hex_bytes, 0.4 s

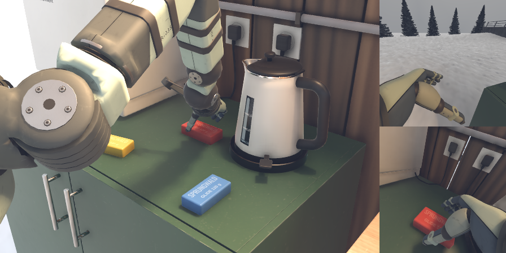R 17 474 943, -31 87 39, 67 -9 73, 72, tips 13 -3 105, 18 81 105, 3 81 105, -10 81 102. L -795 313 870, 45 64 62, 79 5 -61, 81, tips 13 10 103, 18 -89 104, 3 -89 105, -11 -90 102. Camera 521, -1 46 89, 100 2 0

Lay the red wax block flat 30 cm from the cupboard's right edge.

75582491B7F57F580233480280D7F88007F18008007D08008017E18008027FF804800800800000800800800800800800800800800800800800
